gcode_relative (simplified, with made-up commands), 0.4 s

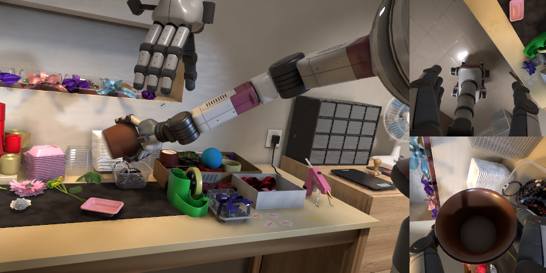R 770 -446 162, 91 -22 -35, -39 -14 -91, 99, tips 0 -61 145, 23 58 146, 0 56 147, -23 54 146. L 456 -67 383, 0 0 -100, 0 -100 0, 126, tips 0 76 145, 23 -74 147, 0 -74 147, -23 -74 147. Camera 213 461 413, 31 -93 -20, -93 -34 14

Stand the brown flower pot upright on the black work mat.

T1 G91 G1 X-32.3 Y22.7 Z-2.2 A-25.0 B9.5 C-2.1 S84.4
